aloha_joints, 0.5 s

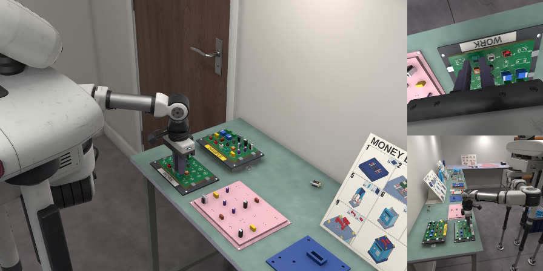R joints -72 96 95 115 87 83 145, 671 115 48, 0 0 -100, 14 99 0, 17. Torso joints 601. Base. Camera -142 -839 953, 59 61 -53, 72 -69 1
[-1.257, 1.676, 1.664, 2.007, 1.514, 1.443, 2.537, 0.15, 0.601, 0.000, 0.000, 0.000]

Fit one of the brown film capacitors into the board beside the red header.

[-1.078, 1.699, 1.647, 2.122, 1.501, 1.440, 1.540, 0.15, 0.601, 0.000, 0.000, 0.000]
